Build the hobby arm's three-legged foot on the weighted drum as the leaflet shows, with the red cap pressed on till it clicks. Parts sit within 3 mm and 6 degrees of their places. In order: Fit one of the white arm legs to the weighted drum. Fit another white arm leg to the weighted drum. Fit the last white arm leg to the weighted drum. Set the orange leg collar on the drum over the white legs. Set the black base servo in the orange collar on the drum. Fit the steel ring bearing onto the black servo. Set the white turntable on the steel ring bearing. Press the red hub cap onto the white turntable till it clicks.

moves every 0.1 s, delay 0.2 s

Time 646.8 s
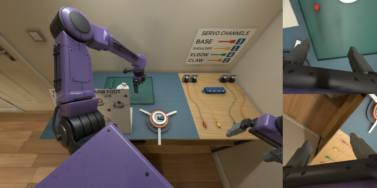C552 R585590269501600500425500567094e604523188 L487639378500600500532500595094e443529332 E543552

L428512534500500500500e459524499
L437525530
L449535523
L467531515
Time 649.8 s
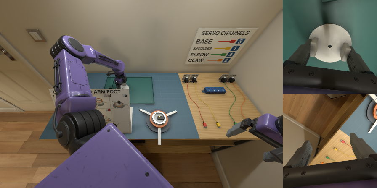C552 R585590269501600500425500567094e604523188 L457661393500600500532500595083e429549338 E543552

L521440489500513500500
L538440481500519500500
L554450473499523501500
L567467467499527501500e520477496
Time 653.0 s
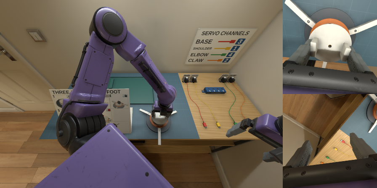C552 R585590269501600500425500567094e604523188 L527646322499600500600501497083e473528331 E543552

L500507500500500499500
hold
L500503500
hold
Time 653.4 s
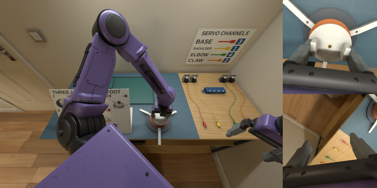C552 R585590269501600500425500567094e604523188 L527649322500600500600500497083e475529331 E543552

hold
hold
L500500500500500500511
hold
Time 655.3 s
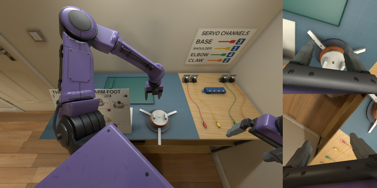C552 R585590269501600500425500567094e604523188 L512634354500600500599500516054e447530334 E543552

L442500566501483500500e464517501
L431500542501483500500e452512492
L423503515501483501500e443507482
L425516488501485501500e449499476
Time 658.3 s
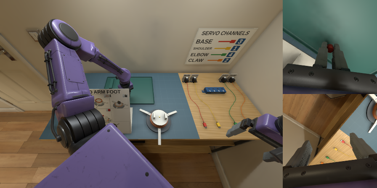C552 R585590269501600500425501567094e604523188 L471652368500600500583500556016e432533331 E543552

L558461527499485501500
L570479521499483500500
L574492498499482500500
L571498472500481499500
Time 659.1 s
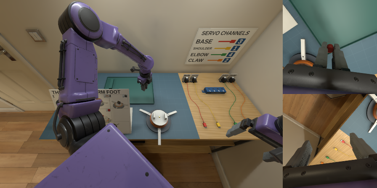C552 R585590269501600500425501567094e604523188 L506637364500600500557500582016e458523329 E543552

L535503421499483500500
L534504421499484499500
L531508425500486500500
L527514433500489500500
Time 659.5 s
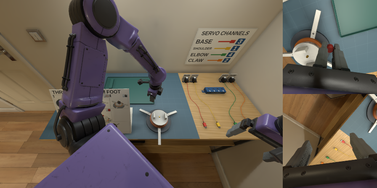C552 R585590269501600500425501567094e604523188 L519638340500600500540500592016e474515319 E543552

L519522452500492500500
L511528472
L504523488
L501514496
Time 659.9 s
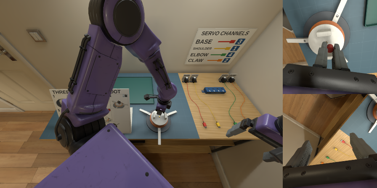C552 R585590269501600500425500567094e604523188 L526643323499600501530500595016e488515311 E543552

hold
hold
hold
hold
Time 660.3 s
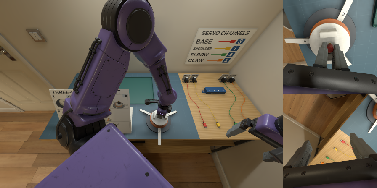C552 R585590269501600500425501567094e604523188 L527647322500600500530500595016e491517311 E543552

L500501500
L500503501
L500505501
L500506501
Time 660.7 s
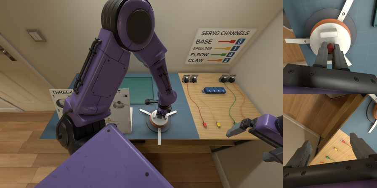C552 R585590269501600500425500567094e604523188 L527647322500600500530500595016e491517311 E543552

L500506500
L500507500
L500507500
L500507500
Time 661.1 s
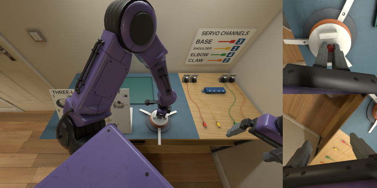C552 R585590269501600500425500567094e604523188 L527649322500600500530500595016e492518311 E543552

L500507500
L500507500
L500508500
L500508500
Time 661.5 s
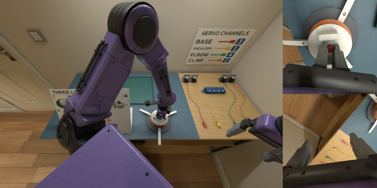C552 R585590269501600500425500567094e604523188 L527650322500600500530500595016e494519312 E543552

L500508500
hold
hold
L500504500
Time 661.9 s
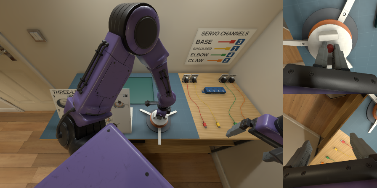C552 R585590269501600500425500567094e605523189 L527651323500600501530499595017e494520312 E543552

L500501500
L500500500
L500500500499500500510
hold
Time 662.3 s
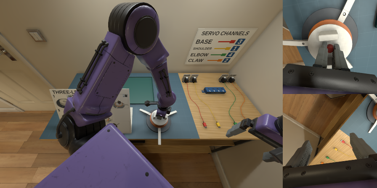C552 R585590269501600500425500567094e604523188 L527651322500600500530500595016e494519312 E543552

hold
hold
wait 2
L500487500
L500473500
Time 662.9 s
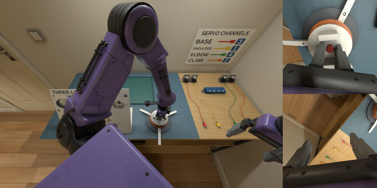C552 R585590269501600500425500567094e604523188 L527651322500600500530500595026e493520312 E543552

L500460502e468478496
L500453506
L499449519
L499447535
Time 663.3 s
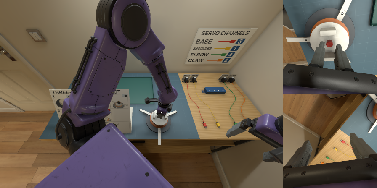C552 R585590269501600500425500567094e604523188 L527640323500600500530500595026e485514311 E543552

L499451551
L499458562500499500540
L498467570500500500540
L498475571500500500540
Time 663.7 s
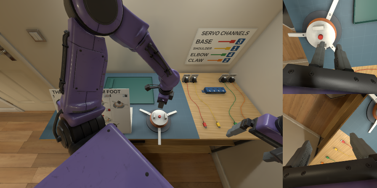C552 R585590269501600500425500567094e604523188 L527625336500600500530500595038e472510313 E543552

L498484553500500501528
L498492531
hold
hold
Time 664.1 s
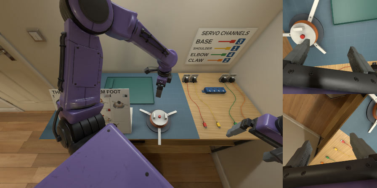C552 R585590269501600500425501567094e604523187 L526618353500600499530501595094e468514319 E543552

hold
hold
hold
hold
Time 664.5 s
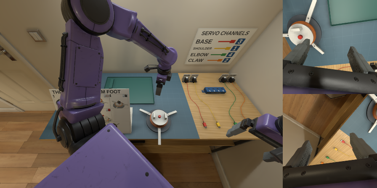C552 R585590269501600500425500567094e604523188 L526618355500600500530500596094e468514319 E543552

hold
hold
hold
hold
hold
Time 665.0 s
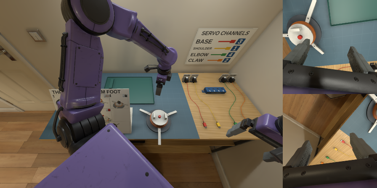C552 R585590269501600500425500567094e604523188 L526618355500600500530500596094e468514319 E543552

hold
hold
hold
hold
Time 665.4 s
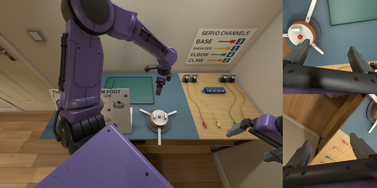C552 R585590269501600500425500567094e604523188 L526618355500600500530500596094e468514319 E543552

hold
hold
hold
hold
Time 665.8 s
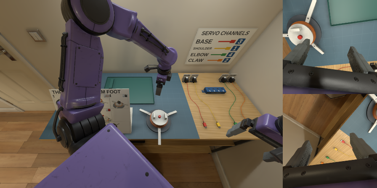C552 R585590269501600500425500567094e604523188 L526618355500600500530500596094e468514319 E543552

done
